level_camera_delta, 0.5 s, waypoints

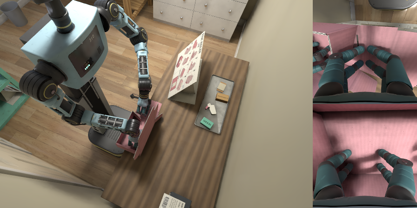R -116 1095 325, 0 100 0, 38 0 92, 55, tips 19 -36 131, 19 36 131, -19 36 131, -19 -36 131. L -80 1085 500, -6 91 -41, 36 41 84, 4, tips 19 12 129, 19 -8 128, -19 -10 128, -19 9 128. Base. Camera 1113, 0 89 46, 100 0 0

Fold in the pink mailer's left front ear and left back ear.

R500513500499500500507t499499501i500506501m500503501r500499501 L633492547493495493496t500482490i500524485m500525485r500475485 B500500500
